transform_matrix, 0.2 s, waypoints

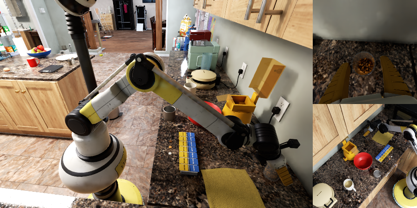R 842 -55 42, 54 16 -83, 29 -96 0, 92. Camera 400 -488 627, -10 83 -55, 99 11 -1
matrix: 0.794 0.285 0.536 0.842 0.236 -0.958 0.160 -0.055 0.560 -0.001 -0.829 0.042; gripper: 0.092

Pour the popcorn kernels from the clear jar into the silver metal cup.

matrix: 0.792 0.293 0.536 0.842 0.243 -0.956 0.164 -0.056 0.560 0.000 -0.828 0.042; gripper: 0.052
